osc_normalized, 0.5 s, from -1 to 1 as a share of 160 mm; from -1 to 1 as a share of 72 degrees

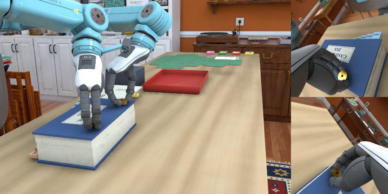R 570 -77 87, 0 0 -100, 32 -95 0, 18, tips 15 30 124, 24 63 125, 6 64 125. L 569 82 89, 0 0 -100, 52 86 0, 19, tips 15 -30 124, 23 -64 125, 6 -64 125. Base. Camera 865 -625 309, -30 91 -27, 95 31 -2

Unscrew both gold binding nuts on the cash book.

[-0.004, -0.001, -0.004, -0.006, -0.002, 0.348, 0.93, 0.000, 0.000, 0.000, 0.000, 0.000, 0.000, 0.000, 0.000, 0.000, -0.005, -0.004, 0.004, -0.009, -0.005, 0.348, 0.93, 0.000, 0.000, 0.000, 0.000, 0.000, 0.000, 0.000, 0.000, 0.000, 0.000, 0.000, 0.000]
